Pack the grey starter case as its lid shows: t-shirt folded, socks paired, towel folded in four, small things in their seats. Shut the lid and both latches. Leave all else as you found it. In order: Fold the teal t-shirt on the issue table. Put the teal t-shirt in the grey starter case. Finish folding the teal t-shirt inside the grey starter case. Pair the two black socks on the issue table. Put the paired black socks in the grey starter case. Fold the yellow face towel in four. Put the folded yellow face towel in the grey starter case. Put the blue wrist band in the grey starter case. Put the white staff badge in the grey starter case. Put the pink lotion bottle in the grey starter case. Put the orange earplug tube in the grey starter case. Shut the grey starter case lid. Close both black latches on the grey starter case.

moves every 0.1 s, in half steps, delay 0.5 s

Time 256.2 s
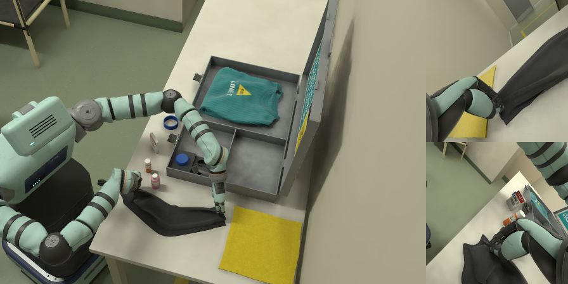C553 R447851461498600494536507593000t513539602i518547605m503545604e403802379 L523852441502599488478512597000t513462602i515451605m503454604e477805530

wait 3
R497502494503498499500 L497500498504496500500e502494488
R494504485505496498500 L497504498506494501500
R489502471505492498500 L495500497504490500500
R484500459503488499500 L493498501502486501500
R484498455500486500500 L490496501500484500500
R484498455500486500500 L490496501500482500500
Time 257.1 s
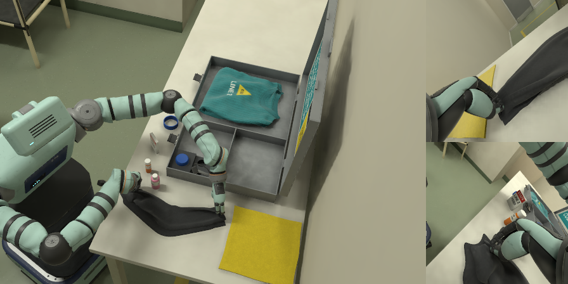C553 R447852461498600494536507593000t513539602i518547605m503545604e403802379 L523852441502599488478512597000t513462602i515451605m503454604e477805529

R484498455500486500500 L490496501500482500500
R485498453499486502500 L487496499500484500500
R485498453499486502500 L484498500500484500500
R484498455500486500500 L483496502500482500500
R486498455500486500500 L483496502500482500500
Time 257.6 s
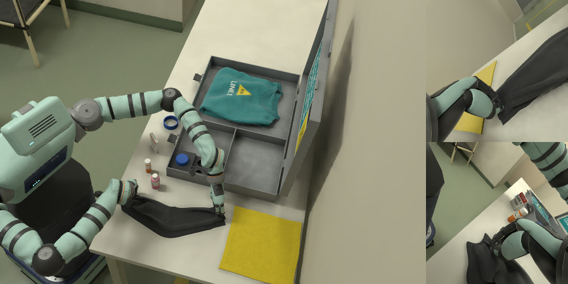C553 R445853452499600497528503596000t513539602i518547605m503545604e398806372 L522853441503600492468509594000t513462602i515451605m503454604e477802530

R486498455499488502500 L481496501500484500500
R488498464499490502500 L484496500500488500500
R490498476498492499500 L488496500500492500500
R495498488
L496496500500498500500
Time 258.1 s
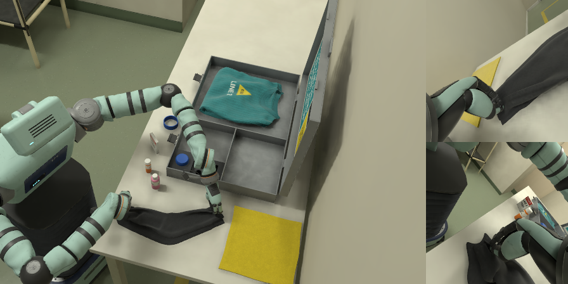C553 R441853440500600497515503599000t513539602i518547605m503545604e391809364 L520853442504600492452509587000t513462602i515451605m503454604e476798532

hold
hold
hold
hold
hold
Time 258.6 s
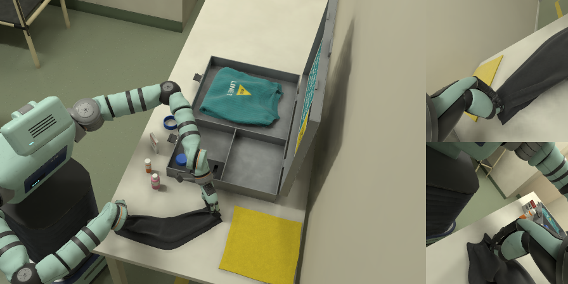C553 R439853431500600496506504600000t513539602i518547605m503545604e387810360 L517853442505600492444509582000t512462602i515451605m503454604e475797533

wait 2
R497498501 L497498501
Rt502514494i499487495m501495499 L496498503t503485493i502515494m501504498
R498498503t501509496i499491496m500497499 Lt502490496i502512496m501502499
R497498505t500498501i499498499m500502501 L494496503t500501500i502504498m501498500e501494494
R497498505t499489502i499504500m500506501 L494496503502500501500t499510502i501498500m500494501
R497496505i499503500m500505501 L494494503i501498500m500495501
R498496503t500486502i499507501m500509501 L494496503t499513502i500493501m500493501
R498496503t500494501i500503500m500505500 L494494503t500505500i500497500m500497500
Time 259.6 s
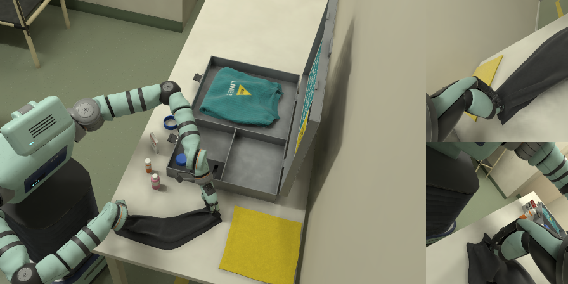C553 R439853431500600496506504600000t513539602i518547605m503545604e387810360 L517853442505600492443509582000t512462602i515451605m503454604e475797533

R497496505t500493500i500506500m500506500 Lt500507500i500494500m500494500
R497496505t500498500i500502500m500501500 L496494503t500501500i500499500m500498500
R497496505500502500500t500495500i500506500m500505500 L495494504502500501500t500506500i500494500m500494500
R498492503t500498500i500503500m500502500 L494490503t500502500i500498500m500498500
R498478503500504500500t500494500i500506500m500506500 L494476503502502501500t500506500i500494500m500494500
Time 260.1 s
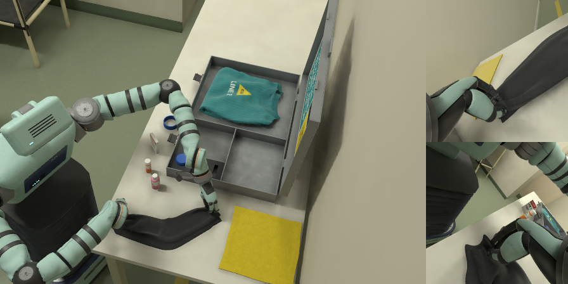C553 R439853433500600496506504600011t512528604i518551605m503551605e388810361 L516853443504600493443508582011t513472604i518449605m504448605e475795534

R497464505500508500500t500498500i500502500m500502500 L494462503502504501500t500502500i500498500m500498500
R498454503501516498500t500495500i500504500m500504500 L494448503502506501500t500505500i500495500m500496500
R497450501503526499500t500498500i500502500m500502500e491460492 L494442503502508501500i500497500
R494460499502530501500t501497500i500503500m500503500 L490450501502512501500
R495474497500534500500 L487462502501512498500
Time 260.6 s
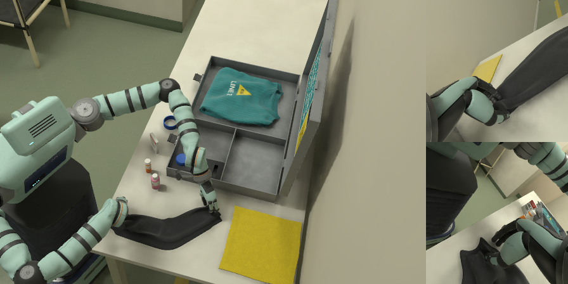C553 R439852434500600496507504600025t512521604i518558605m503558605e389809361 L515852444504600494443507582025t513479604i518442605m504442605e475795535

R496482495501534498500t500498500 L486472501500512500500
R494484494503534499500 L484476500500512500500
R492486493503534499500t500499500 L483480502498512499500
R492488493501534498500 L482482504498512499500
R494490494500534500500 L482484504498512499500
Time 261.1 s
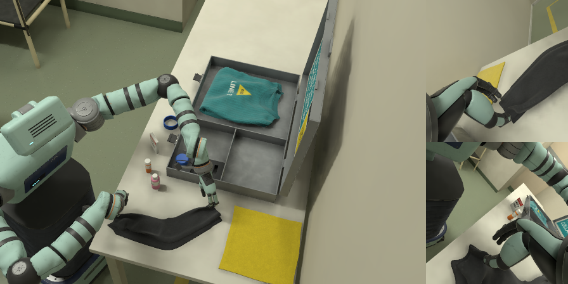C553 R439842435499600497523503597033t512517604i518562605m503563605e387800359 L514841445503600495448506585034t512484604i518437606m503437605e473791536

R494492494501536498500 L481486501498512499500
R492492493501536498500 L481488501498512499500
R492492493503534499500t500499500i500501500m500501500 L480488503498512499500
R492494493503534499500 L482488504498512499500
R492496493501534498500 L483490502500512500500
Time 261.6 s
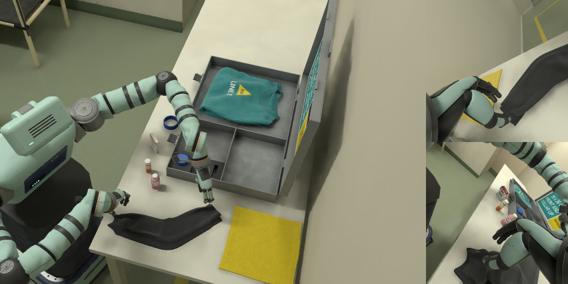C553 R438838434499600498553502585037t513515604i518564605m503564605e381792356 L511835446502600494458506591035t512484604i518437606m503437605e472790538

R494496494501534498500 L481492501500512500500
R494496494500536500500t500499500i500501500m500501500 L481492501497514501500
R494498494500536500500 L483490502496514500500
R493498496499534497500 L482490504497512498500
R491498495499534497500 L480492503496512500500
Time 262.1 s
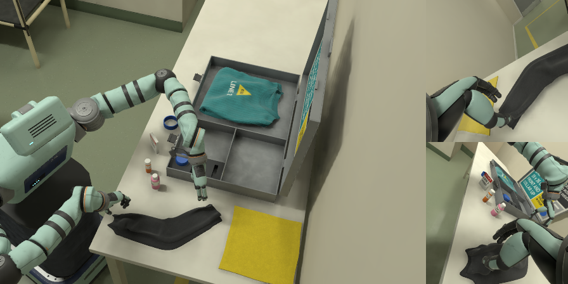C553 R436837432500600500580500560038t513514604i518565605m503565605e378786356 L506831446503600492470509595035t512484604i518437606m503437605e471789541

R492498493501534498500t500499500i500501500m500501500 L481492501496512500500
R494498494501534498500 L482492499496512500500
R494498494499536497500t500499500i500501500 L481492501496514500500
R493500496499536497500 L481494501494514499500
R493500496499534497500t500499500i500501500m500501500 L481494501494512499500
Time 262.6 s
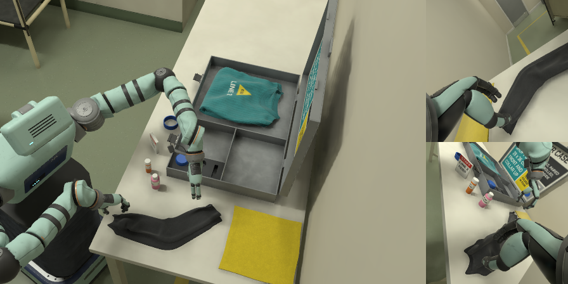C553 R436837430501600501594499533040t513513604i518565605m503566605e378780358 L502830447502599490481511598035t512485604i518437606m503437605e470790543

R493500496499534497500 L479494500494512499500
R493500496499534497500t500499500i500501500 L479496500493514501500
R493500496499526497500 L484496500495510502500
R495500497498518499500 L488496500497506501500
R497498498500510500500 L494496499500504500500
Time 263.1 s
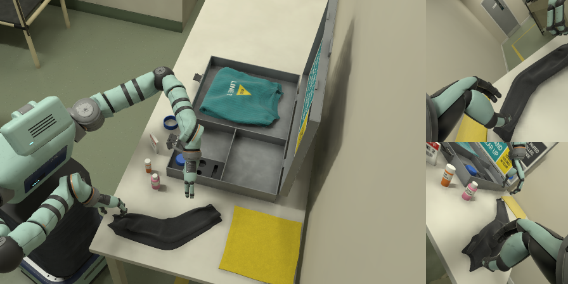C553 R434837429503600500600497496042t512512604i518566605m503567605e381774363 L497829447501599484495516599035t512485604i518437606m503437605e469790545

L496496500500502500500
R498498499
hold
hold
hold
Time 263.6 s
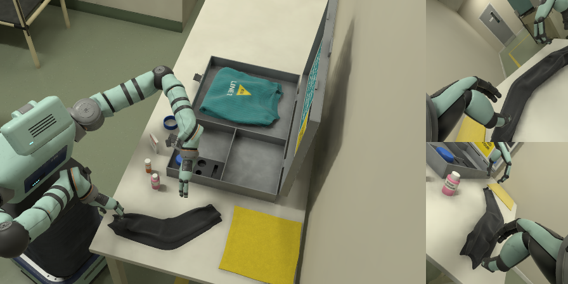C553 R433838428505600498595495470043t512512604i518567605m503567605e384768370 L493828447499598479504521598035t512485604i518437606m503437605e469791547

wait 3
R496500503497498496500t500501500i500499500m500499500
R496504507498498492500t501505500i500497500m500498500
R497508510497496489500t500502500i500498500
R497514510496494486500t500503500i500498500
R496524511496496486500t501510498i500493499m500496499
R496534511497496489500t500504500i500495500m500495500
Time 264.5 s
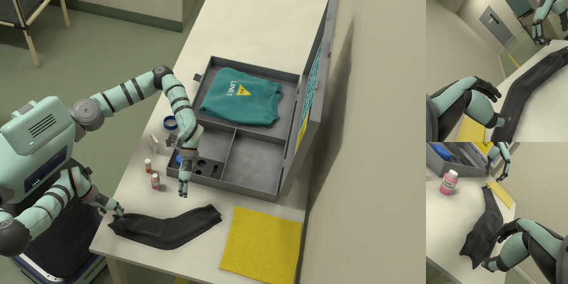C553 R433838427505600499595495469043t512511604i518567605m503567605e384767370 L493828447499598479505521598035t512485604i518437606m503437605e469791547

R496540507499496493500t500504500i500497500m500497500
R496542503t500512498i500492499m500495499
R498534499t500501500i500499500m500499500
R497522501t500496501i500502501
R496510500i500504501
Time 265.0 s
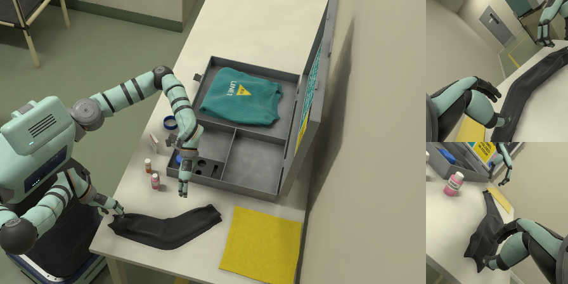C553 R434841429514599496595485472038t513515604i518565605m503565605e388770373 L493828447499598479505521598035t512485604i518437606m503437605e469791547

hold
hold
Rt499496501
Rt499495501
hold
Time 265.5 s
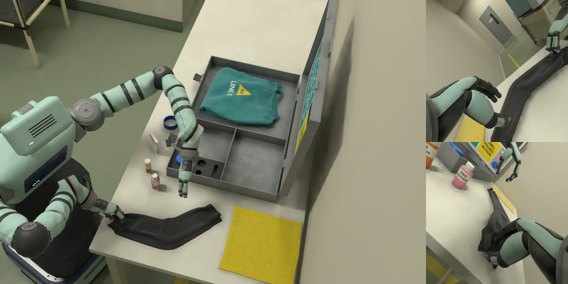C553 R434853431518598495595481474024t513523604i518558605m503560605e394778374 L493828447499598479505521598035t512485604i518437606m503437605e469791547

Rt499494500
hold
Rt499493500
Rt499497501i500499500m500499500
R498500499t500502500i500496499
R500500500t501509498i500493498m500497499
R501500498t501516496i500489497m500495498 L498498499
R504498497t501517495i499490497m500494498
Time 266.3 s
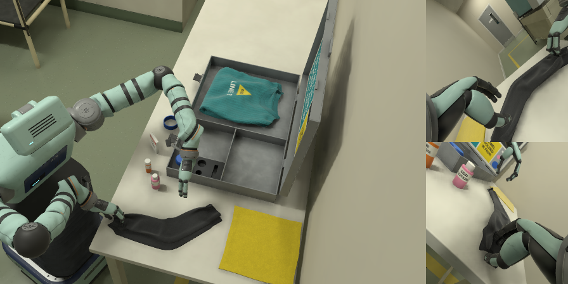C553 R434853431518598496595481474028t513520604i518560606m503560605e394778374 L493828447499598479505521598035t512485604i518437606m503437605e469791547

Rt501515496i499491498m500494499
R500494500499500497500t501511496i500492498m500495499
R500496500498500495500t501508497i500493498m500495499
R501498498498500495500t501508497i500492497m500495499e503502504
R501498498498500495500t501508497i499492497
R500496500498500495500t502509497i499491497m500497500
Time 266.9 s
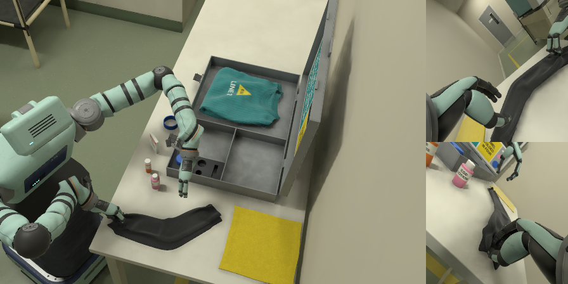C553 R434853431518598495595481474007t514533601i518549603m503555603e394779374 L493829447499598479505521598035t512485604i518437606m503437605e469791547

R497496501498500495500t502509496i499490497m500497500
R497498501498500495500t502510496i500489496
R498498499498500495500m501497500
R498498499t502511495i500488495
R498498499499500497500m500497499
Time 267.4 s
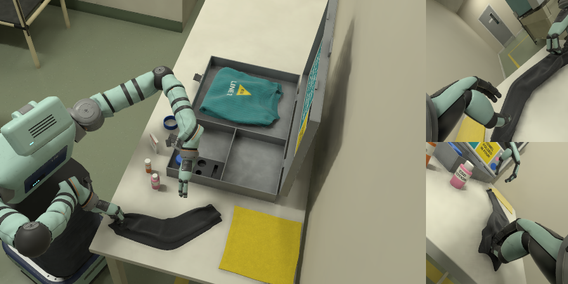C553 R435853430522597494594477475000t513540600i517546603m503548602e394778375 L493829447499598479505521598035t512485604i518437606m503437605e469792547

Ri498488495m500497499
R497498501499500497500t503511495
Rt503511495i499488495m500497499
hold
Rt503512494i500486494m500496498
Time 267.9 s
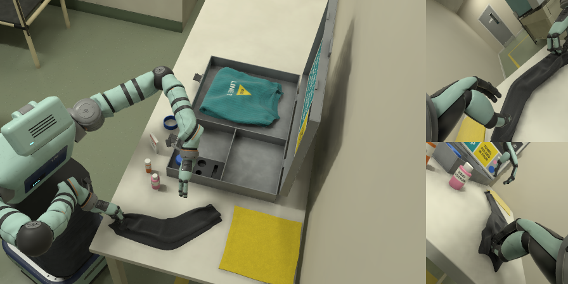C553 R436853430526596493593473475000t513541600i518545604m504545603e395779376 L493829447499598479505521598035t512485604i518437606m503437605e469791547

hold
R498496499
Rt501490504i499503501m500503502
Rt501494504i499499501m500499502
Ri499498501
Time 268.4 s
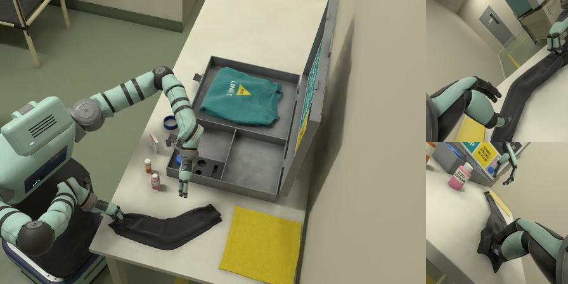C553 R436853430528596492593471475000t512542600i519544604m503544603e396779376 L493829447499598479505521598035t512485604i518437606m503437605e469791547

Rt500500502i499496500m500496501
Rt501502501i500494499m500496500
Rt501504500i500494498m500495500 B494499500
Rt501505499i499497499m500498499 B481497500
Rt502512496i498491496m501494497 B470495500
Rt503521491i497485493m501491495 B468495500
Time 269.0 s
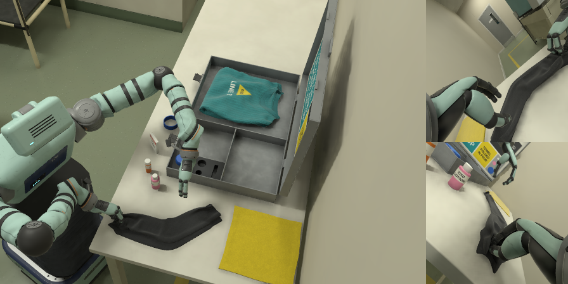C553 R436853430527596492593471475000t512536604i518544606m503544605e395779376 L493829447499598479505521598035t512485604i518437606m503437605e469791547

Rt504526488i498482491m501490494 B477497500
Rm501491495
hold
Rm500490495
hold
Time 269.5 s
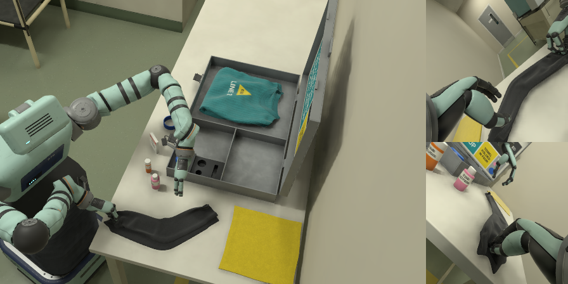C553 R430853433527596493593472475000t511537605i518542605m503542606e389778379 L487829450498598479505521598035t512485604i518437606m503437605e462791550

hold
hold
hold
hold
hold
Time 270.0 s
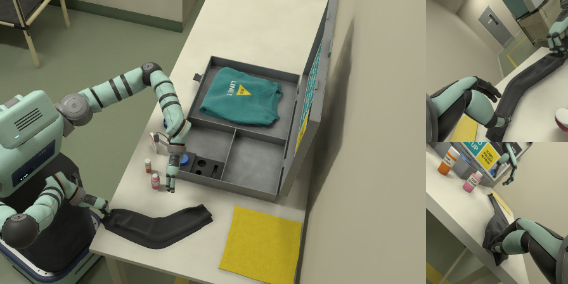C553 R425854435527596493593472475000t511541604i518539604m505541606e383779382 L482830453498598479505521598035t512485604i518437606m503437605e457792552

hold
hold
hold
hold
hold
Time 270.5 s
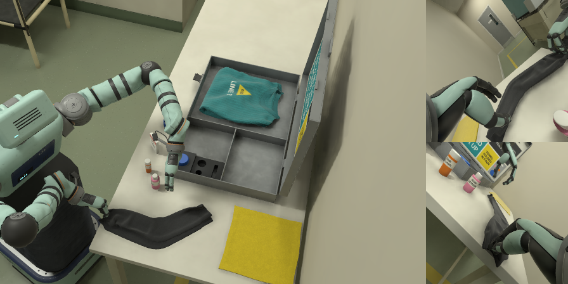C553 R424853436527596492593472475000t510542603i517538604m502540605e384779382 L481829453499598479505521598035t512485604i518437606m503437605e457792553

hold
hold
hold
hold
hold
hold
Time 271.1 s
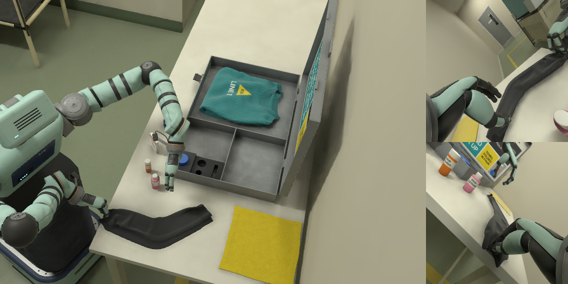C553 R424853436527596492593472475000t510542603i517538604m502540605e384779382 L481829453499598479505521598035t512485604i518437606m503437605e457791553

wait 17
R497492498501500503500t505521490i498486493
R497486498502500508500t504514494i499491496m502494497
R497484498503500511500t503498499i500503500m502503499
R497484498503500511500t502495501i500503501m501502500
R497488498t502490501i500508501m500506500
Rt502486501i501511501m499510501
Ri501512501
Ri501510501m501505500
R497496501t500497500i500504499
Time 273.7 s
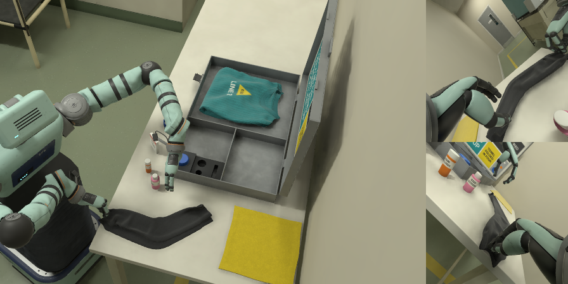C553 R424851436521598494594478475000t510540603i518540605m503542605e382777380 L481829453499598479505521598035t512485604i518437606m503437605e457791553

Rt501500500i499500499m501500499
hold
Rt500498500i499502500m500502500
R498498499m500503500
Rt500497500i500503500
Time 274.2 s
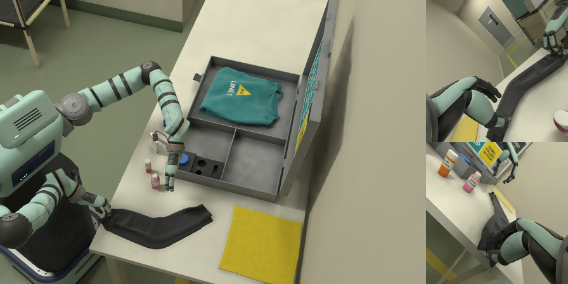C553 R424850436520598495595479475013t512526604i519553607m503552606e380776380 L481829453499598479505521598035t512485604i518437606m503437605e457791553

R498498499t500496500i500504500m500504500
Rt500498500i500502500m500502500
R500496500t500496500i500504500m500504500
R501496498t500498500i500502500m500502500
R501498498t500495500i500505500m500505500
R500498500501500498500t500498500i500502500m500502500
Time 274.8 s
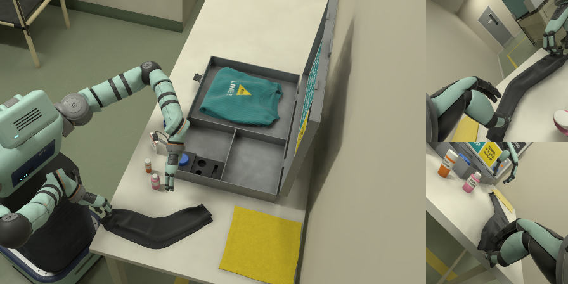C553 R424850436520598495595479475018t512524604i518554605m503555605e380776380 L481829453499598479505521598035t512485604i518437606m503437605e457791553

R500498500t500494500i500505500m500505500
Rt500498500i500502500m500502500
R500498500498500499500t500494500i500506500m500506500
R500498500t500498500i500502500m500502500
R500498500t501494500i500506500m500506500
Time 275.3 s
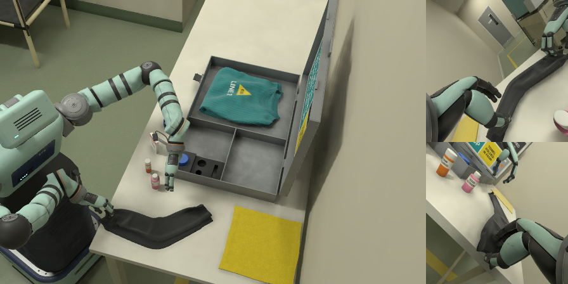C553 R425850435520598495595479475026t512520604i518559605m503559605e380776379 L481829453499598479505521598035t512485604i518437606m503437605e457791553

R498498499501500498500t501498500i500502500m500501500
R498498499t500493500i500506500m500506500
R498500499t500498500i500501500m500502500
Rt500493500i500506500m500506500
R498502499t500498500i500502500m500502500
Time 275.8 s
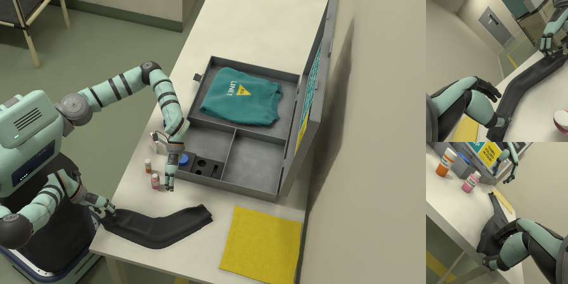C553 R426850435521598494594479475039t512514604i518565605m503565605e381777380 L481829453499598479505521598035t512485604i518437606m503437605e457791553

R497508501501500503500t500493500i500506500m500506500
R497514501t500498500i500502500m500502500
R497512501501500503500t500495500i500505500m501505500
R497506501
Rm500503500
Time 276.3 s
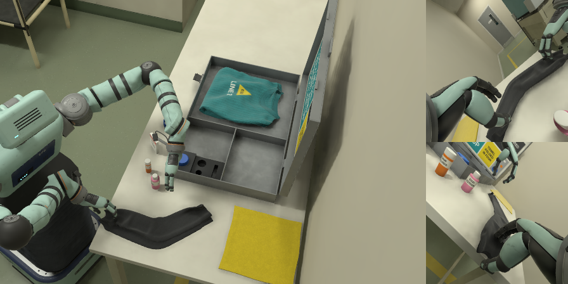C553 R426851435521598494594478475052t513507604i518572606m503572605e381777379 L481829453499598479505521598035t512485604i518437606m503437605e457791553

R497498498
hold
hold
R497498501t500501500i500499500m500499500
R495498502t500504500
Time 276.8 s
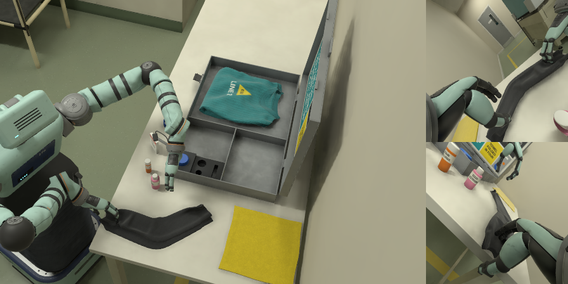C553 R426854435519598495595480475063t513502605i518577606m504577605e382780379 L481829453499598479505521598035t512485604i518437606m503437605e457791553

R493498501499500497500t500502500m500498500
R493498501498500495500t500503500i500499500m500499500
R495498502t500510500i500493500m500496500
R495498502500502496500t500504500i500497500m500495500
R493496501498500495500t500501500i500497500
R492498502497500496500t500505500i500498500
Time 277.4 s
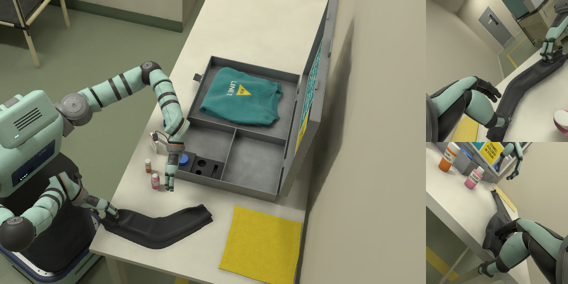C553 R425854435519598495595480475062t513503605i518577606m503577605e382780379 L481829453499598479505521598035t512485604i518437606m503437605e457791553

R492498502499500497500t501513499i500492500m500496500
R493498501500500496500t500501500i500497500
Rt500503500i500497500m500496500
R496496500499500497500t500494500i500501500m500499500
Rt500496500
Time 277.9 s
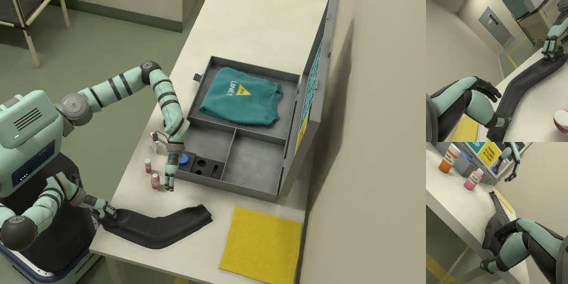C553 R424854435524597494594476475052t513508605i518573606m503572605e383780380 L481829453499598479505521598035t512485604i518437606m503437605e457791553

hold
R497498501
hold
hold
hold
